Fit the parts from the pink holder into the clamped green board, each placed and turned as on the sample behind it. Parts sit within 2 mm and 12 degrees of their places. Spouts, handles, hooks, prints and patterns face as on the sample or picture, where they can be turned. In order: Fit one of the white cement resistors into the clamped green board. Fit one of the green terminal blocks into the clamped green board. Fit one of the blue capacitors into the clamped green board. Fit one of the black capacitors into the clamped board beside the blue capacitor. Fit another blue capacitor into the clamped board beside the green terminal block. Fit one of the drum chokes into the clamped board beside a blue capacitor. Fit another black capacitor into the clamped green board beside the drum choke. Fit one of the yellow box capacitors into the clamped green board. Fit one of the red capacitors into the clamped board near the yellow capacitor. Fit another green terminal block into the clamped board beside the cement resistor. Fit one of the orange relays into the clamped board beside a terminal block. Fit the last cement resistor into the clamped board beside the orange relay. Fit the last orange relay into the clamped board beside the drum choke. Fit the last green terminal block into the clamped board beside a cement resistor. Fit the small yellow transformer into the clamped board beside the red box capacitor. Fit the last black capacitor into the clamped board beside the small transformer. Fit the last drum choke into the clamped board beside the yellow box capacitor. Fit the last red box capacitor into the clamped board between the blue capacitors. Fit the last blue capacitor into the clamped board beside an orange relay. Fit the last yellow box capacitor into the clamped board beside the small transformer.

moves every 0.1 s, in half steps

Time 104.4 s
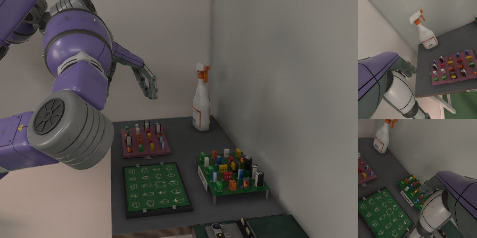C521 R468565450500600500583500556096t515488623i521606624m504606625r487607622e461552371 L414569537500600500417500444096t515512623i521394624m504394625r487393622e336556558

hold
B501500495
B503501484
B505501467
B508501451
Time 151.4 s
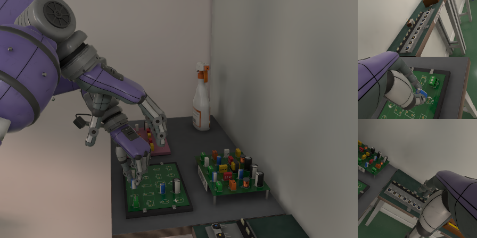C521 R476565394500600500599500517096t515488623i521606624m504606625r487607622e431556329 L469621452502600499417502555001t516464624i517441625m506455563r490457556e427573539

L502520501
L500508500
hold
hold
hold
L501504503500498500500
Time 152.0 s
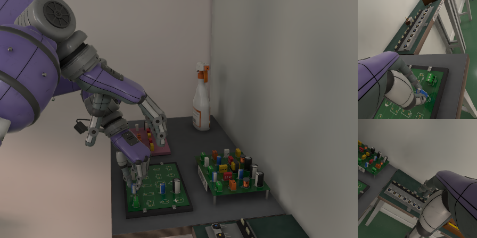C521 R476565394500600500599500517096t515488623i521606624m504606625r487607622e431556329 L469624452502600499417502555001t517464624i517441625m506455562r490457555e427573539

L502506504500496500500
L502510504500496500500
L502510501
L500512500
L500510500
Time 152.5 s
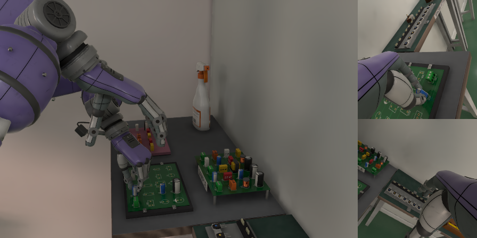C521 R476565394500600500599500517096t515488623i521606624m504606625r487607622e431556329 L470626453502600499415502553001t517464624i517441625m506455562r490457555e427575539

L500506500
hold
hold
Lt501491497i500508497
L500500500t499500500i500501500
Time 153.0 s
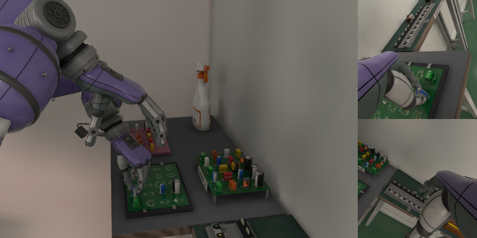C521 R476565394500600500599500517096t515488623i521606624m504606625r487607622e431556329 L470627453502600499415502553001t517464624i517441625m506455562r490457555e427575539

Lt500501500i500499500
Lt500502500i500499500
Lt500502500i500498500
Lt500502500i500498500
Lt500505500i500495500m500501504r500502504
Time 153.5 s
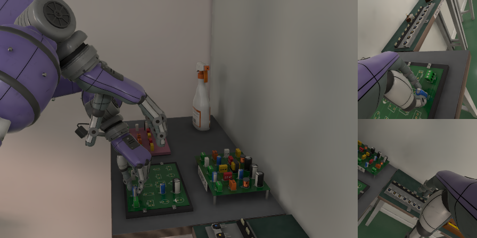C521 R476565394500600500599500517096t515488623i521606624m504606625r487607622e431556329 L470627453502600499415502553006t516468625i517438626m506455563r490457555e427575539

Li499496500m500501506r500503506
Lt499504500m500500506r500503507
L500498500i499499500m500500506r500501506
L500486500i499500500m500500505r500500504
L500474500i499500500m500501504r500500503
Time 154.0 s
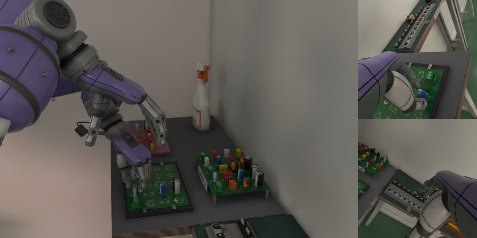C521 R476565394500600500599500517096t515488623i521606624m504606625r487607622e431556329 L470625453502600499415502553012t515472625i515434626m506456572r490460565e427575539

L499464504m500500502
L497462515m500500502r500500501
L493468539
L487478561
L484486584e427490557
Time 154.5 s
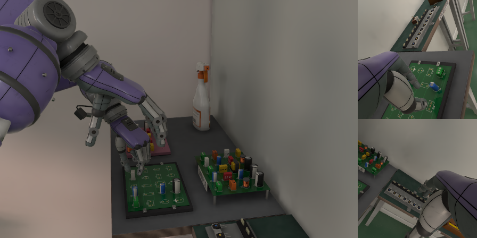C521 R476565394500600500599500517096t515488623i521606624m504606625r487607622e431556329 L468618460502600499415502553012t515472625i515434626m507457574r490460566e421571545

L482492597501502503500
L479498605
L478500606
L478500609
L479500605
